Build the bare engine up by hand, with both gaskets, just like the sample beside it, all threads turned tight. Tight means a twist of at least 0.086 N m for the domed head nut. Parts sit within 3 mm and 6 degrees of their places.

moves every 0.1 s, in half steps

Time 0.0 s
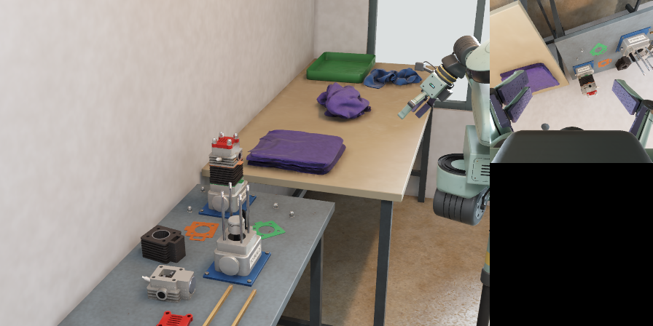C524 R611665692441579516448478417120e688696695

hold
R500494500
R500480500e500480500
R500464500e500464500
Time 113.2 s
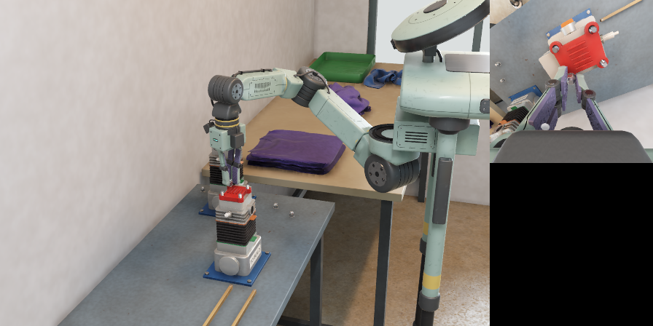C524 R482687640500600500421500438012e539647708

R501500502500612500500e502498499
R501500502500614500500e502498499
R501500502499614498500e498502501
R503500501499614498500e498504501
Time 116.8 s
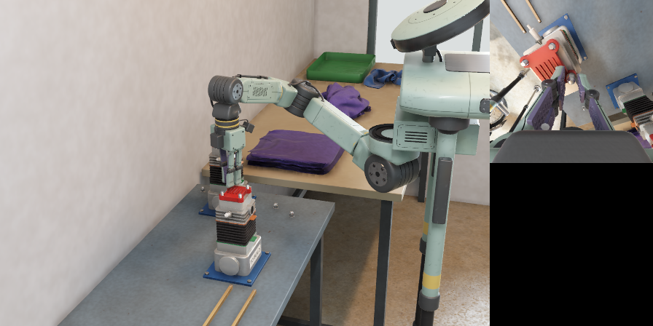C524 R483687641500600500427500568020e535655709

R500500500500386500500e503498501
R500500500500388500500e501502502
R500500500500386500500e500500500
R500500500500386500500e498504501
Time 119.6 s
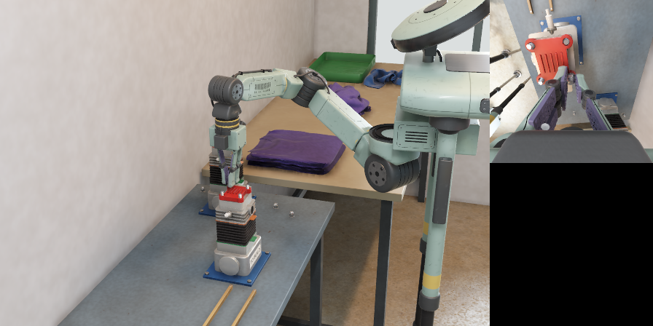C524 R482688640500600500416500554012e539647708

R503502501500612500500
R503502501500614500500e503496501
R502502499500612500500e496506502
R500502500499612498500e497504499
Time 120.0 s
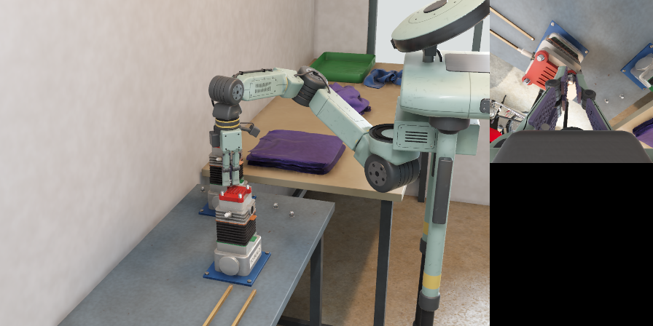C524 R483688641499600500481500598012e540646708

R500502500499612498500e496506500
R500502500500610500500e498502501
R500502500500612500500e498502501
R500502500500612500500e504494498
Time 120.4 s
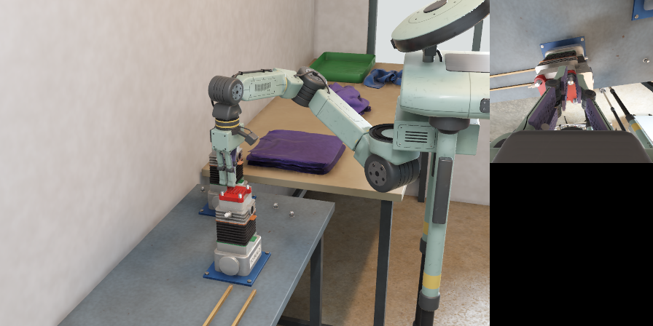C524 R483688641500600500558500582012e539647708

R500502500500614500500e502498499
R500502500500614500500e498504501
R500502500500614500500e500500500
R500502500500606500500
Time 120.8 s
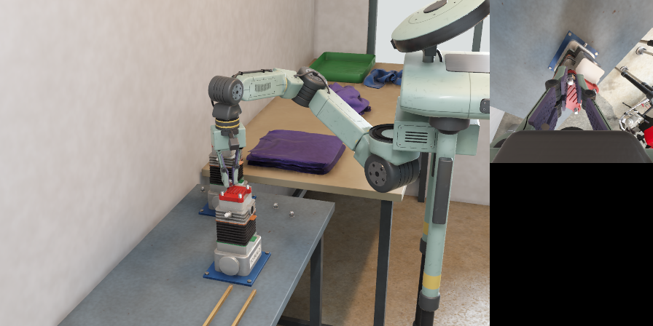C524 R483688641500600500599500513012e540646708

R498502501500566500500
R498502501500524500500
hold
hold
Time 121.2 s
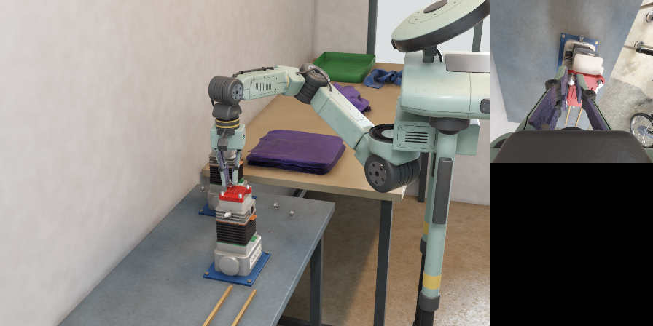C524 R483688640500600500599500483012e541644708

R500500500500500500500
hold
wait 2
R498500501500454500510
R498500501500408500508
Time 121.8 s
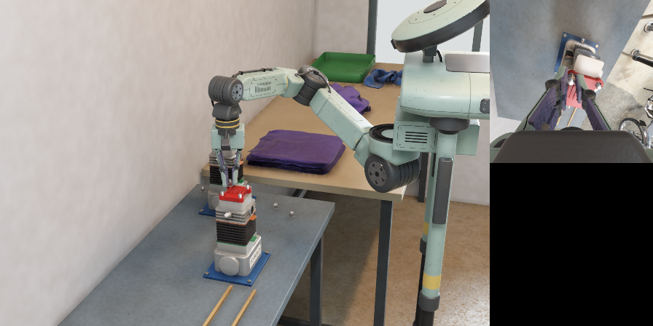C524 R483688640500600500600500504014e540646708

R498502501500388500500e474544505
R500502500500386500500
R502500499500386500500e478538501
R500500500500386500500e491514499
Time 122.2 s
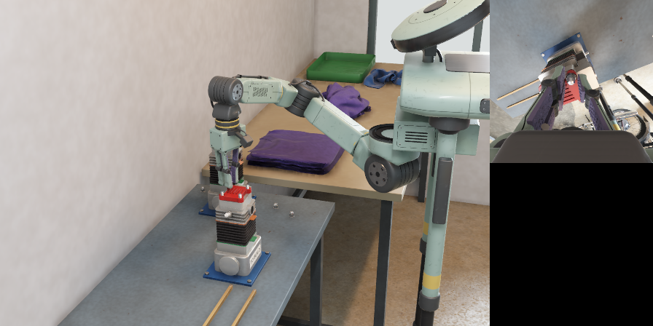C524 R483688641500600500565500576020e535655709

R500500500501386502500e496508500
R500500500501388502500e502496499
R500500500500386500500e497504499
R500500500500386500500e502496499
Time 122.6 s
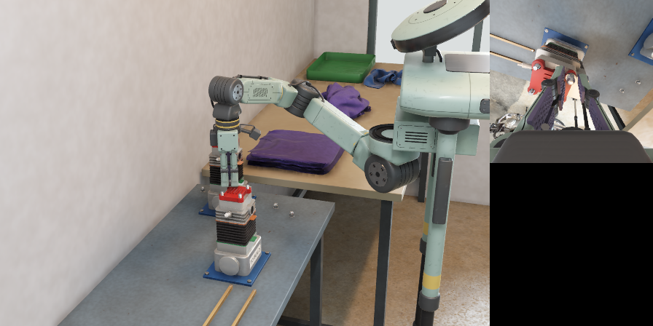C524 R483688641500600500489500599020e535655709

R500500500500386500500e500498500
R500500500500386500500e504490498
R500500500500386500500e500500500
R500500500500388500500e500500500
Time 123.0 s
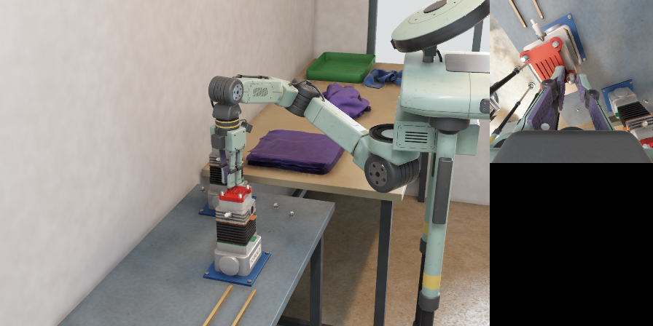C524 R483688641500600500420500559020e535655709

R500500500500386500500e495506498
R500500500500390500500e499500498
R500500500500388500500e497502499
R500500500500388500500e503496501
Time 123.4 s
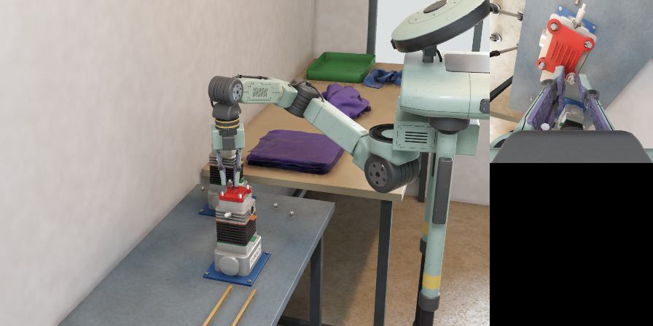C524 R483688641500600500402500483020e535655709

R500500500500388500500e500500500
R500500500500386500500e500500500
R500500500500388500500e496508500
R500500500500386500500e500500500
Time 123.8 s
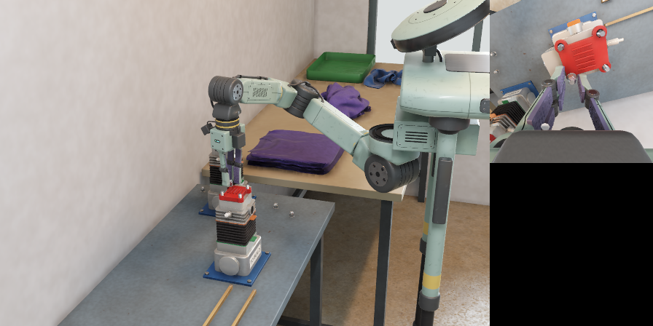C524 R483688641500600500446500416020e534656709

R500500500500390500500e504492500
R500500500500388500500e505494502
R500500500500386500500e496510502
R500500500500394500480e500502500
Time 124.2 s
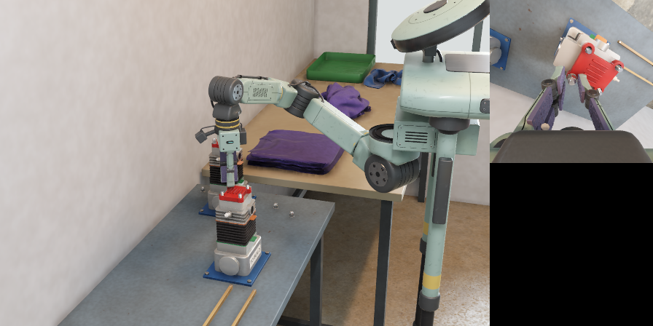C524 R483688641500600500523500403020e535656709

R499500498500434500500
R500500500500484500500
R498500501500542500500e512480502
R499500503500588500500e522460499
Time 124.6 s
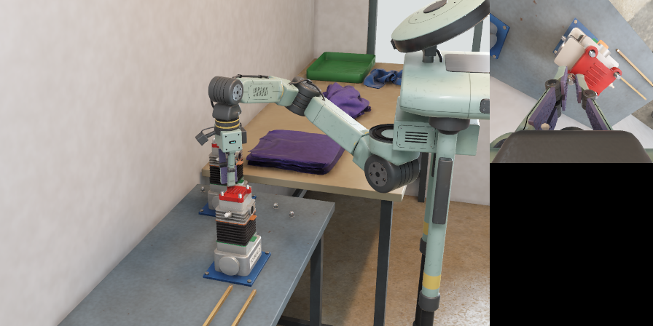C524 R483688640500600500522500402012e535654709

R499500503500608500500
R499500503500610500500
R499500503500612500500e512480497
R499500503502616499500
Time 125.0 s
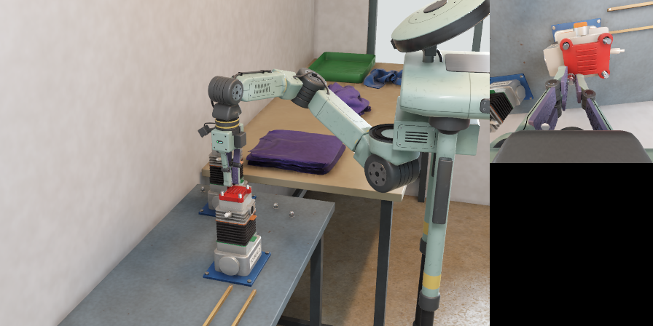C524 R483688640500600499446500416012e539647708

R501500502502612499500e504494498
R501500502502614499500e498504501
R501500502500614500500e498502501
R501500502500614500500e498504501
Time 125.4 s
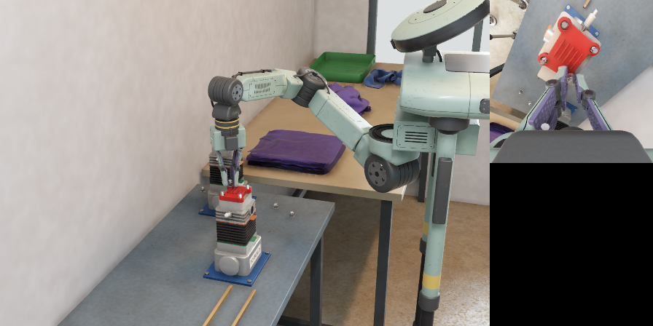C524 R482688640500600500402500481012e539647708

R501500502502610499500
R501500502502612499500e500500500
R503500501500612500500e500500500
R503500501500610500500e499504503
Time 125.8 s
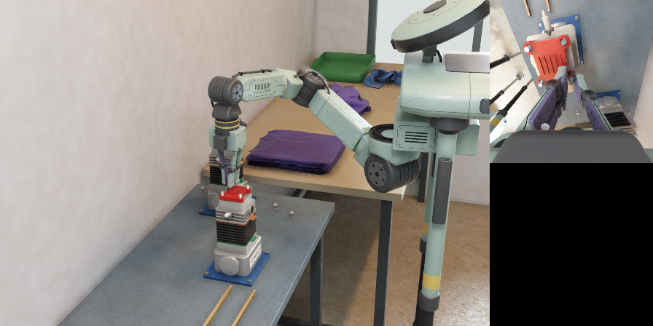C524 R482688640500600500418500558012e539647708

R503500501500610500500e496506502
R503500501500612500500e500500500
R502500499499610498500e502498499
R502500499499608498500e504494498
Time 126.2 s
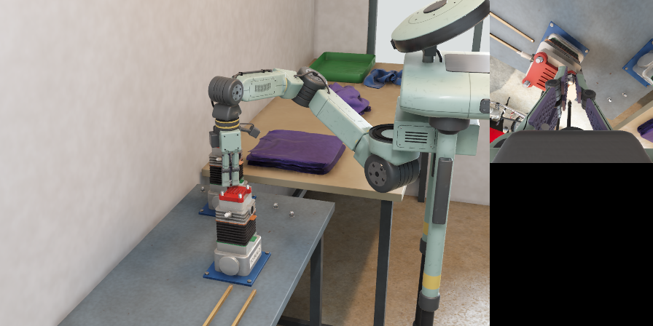C524 R483688641500600500485500599012e540647708

R502500499500598500500e496506500
R502500499500588500500
R500500500500580500500e504492498
R500500500500578500500e497502499
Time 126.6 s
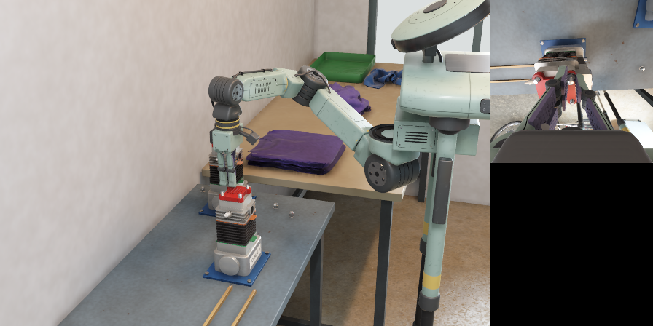C524 R483688641500600500546500589012e540646708

R499500498500580500500
R499500498500580500500e498502501
R499500498500580500500e498504501
R500500500500574500500
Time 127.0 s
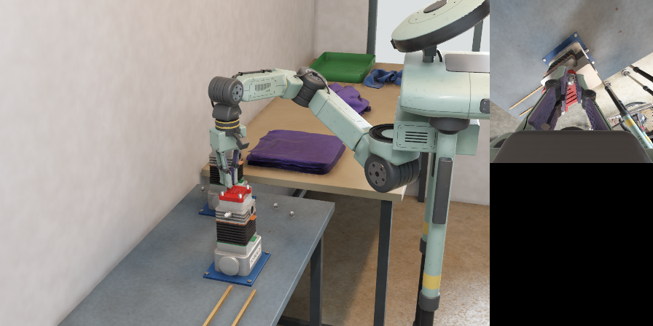C524 R483688640500600500587500550012e539647708

R500500500500548500500
hold
hold
hold
hold
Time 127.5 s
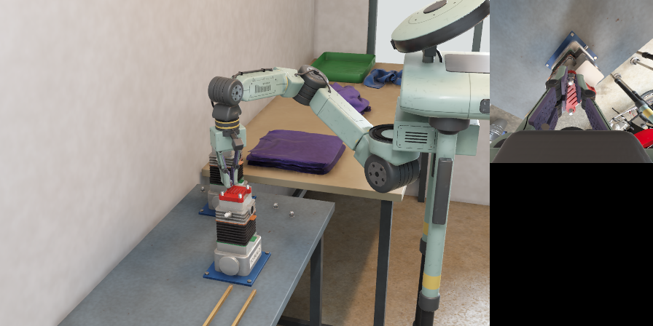C524 R483688640500600500593500537011e540645708

R500500500500534500500e491516504
R500500500500562500500
R498500501500550500500
R498500501500522500500
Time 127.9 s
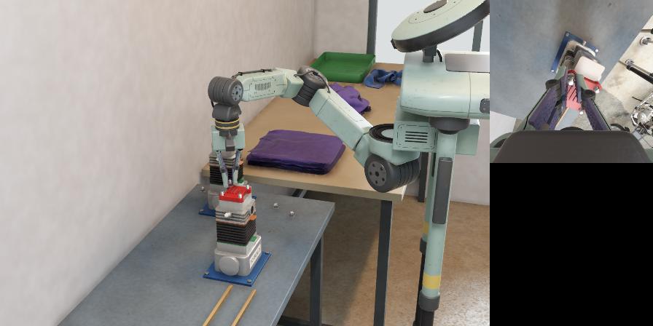C524 R483688640501600500600499509011e540646708

hold
hold
hold
R498500501501500502515
hold
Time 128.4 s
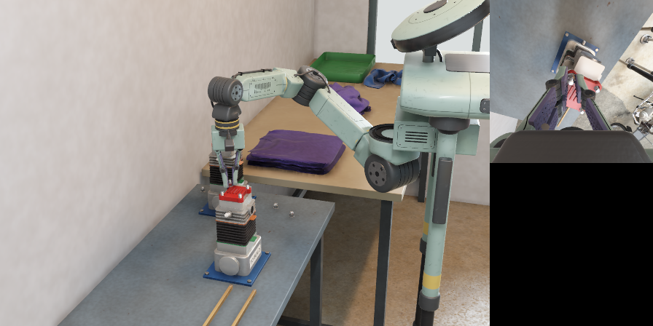C524 R483688640500600500600500508012e540646708

hold
hold
hold
hold
hold
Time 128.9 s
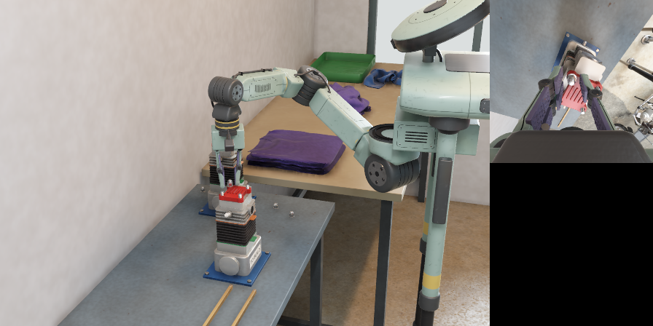C524 R483688641500600500600500508026e540646708

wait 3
R501494502
R500488504
R494478518500494504500
R491472534502486510510
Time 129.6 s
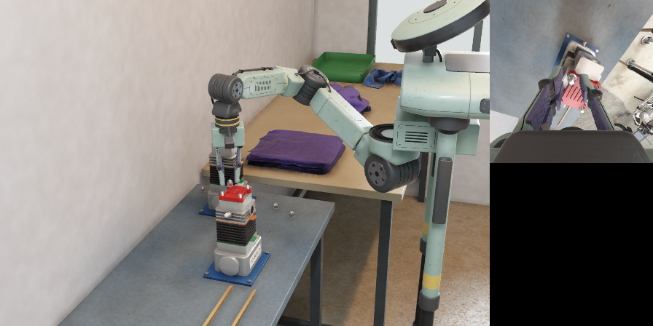C524 R482686642499600500600501509026e541645708

R484468559507478517500
R478468577509472520500
R475472593512466523500
R471476606515462526500e556518545
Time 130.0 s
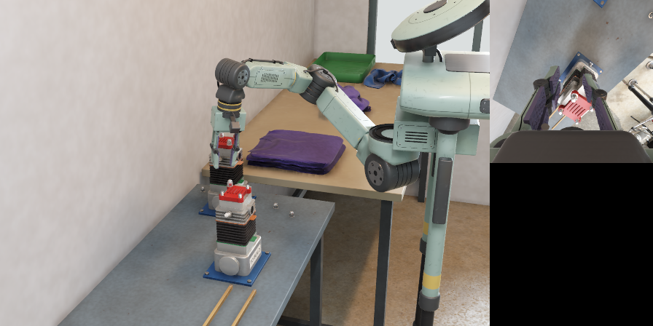C524 R478679657484599504595514529036e548647715

R471480610518462527500e560520544
R469482611521462524500e557526541
R470488608522462517500e545528533
R468494609523462512500e538526527
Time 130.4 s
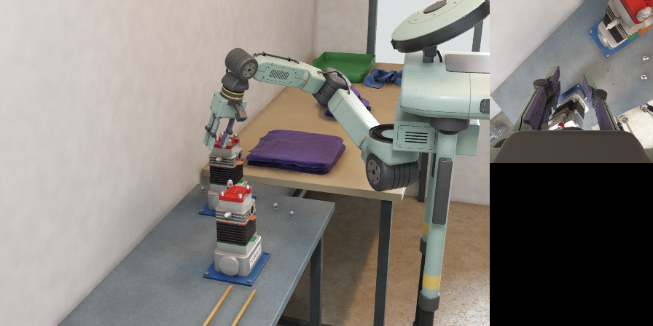C524 R472675680467594511580522556036e560653723

R469500611524464505500e529524522
R472504612524464501500e522520517
R473510609522464495500e514518512
R473518609518464492500e506518508
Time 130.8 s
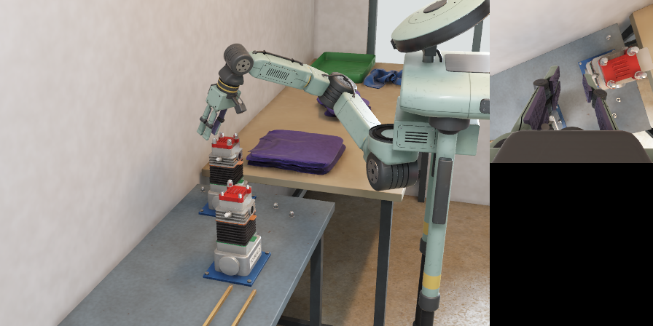C524 R466676704462591516561512578036e565657727

R473526605513464490500e499522507
R474534602510462487500e492526506
R473544601507462486500e484526503
R476554591505462487500
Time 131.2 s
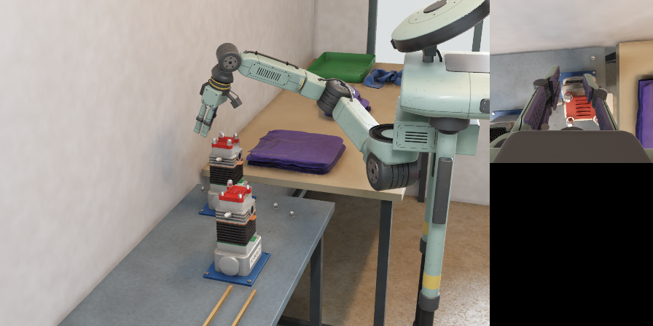C524 R461683726467594513539501592036e563662728

R477564584504462489500
R479574574502460490500
R483586566500460489500
R484596555500460489500e474540496
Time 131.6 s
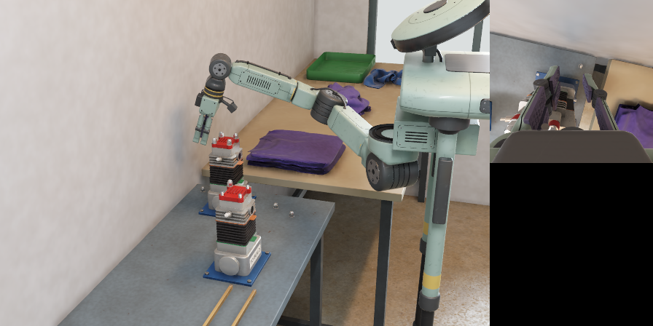C524 R457698743472596504511499599036e558671728

R488602544501460491500e477542497
R490602533501460493500e479544496
R494592522499466494500
R496578515500472496500
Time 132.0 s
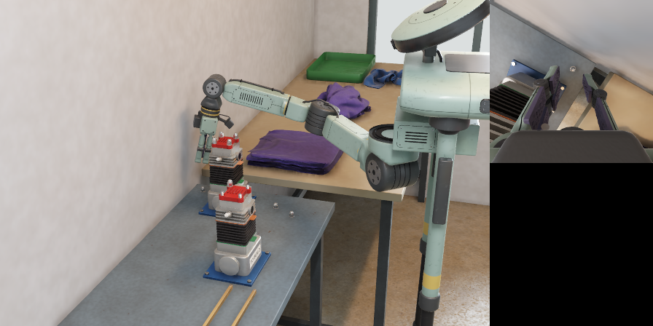C524 R455719750478597497483499599036e553680727

R497554508499480498500
R498534505499488498500
R499516503499494498500
R499506498
